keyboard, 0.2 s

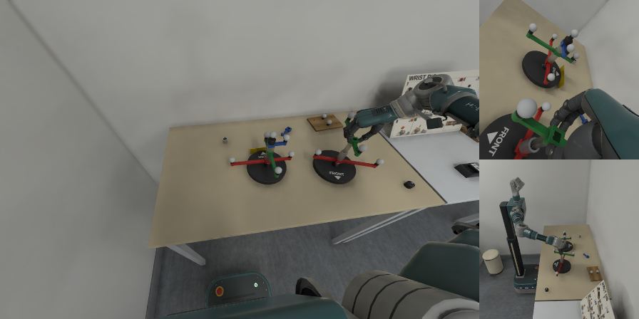R 428 440 438, -1 100 4, -98 -2 21, 20, tips 14 27 124, 23 63 125, 6 63 125, -10 42 56, -22 42 51. Base. Head -8 52. Camera 628, 0 79 61, 100 0 0

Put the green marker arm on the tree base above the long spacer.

> a1 f5 x15
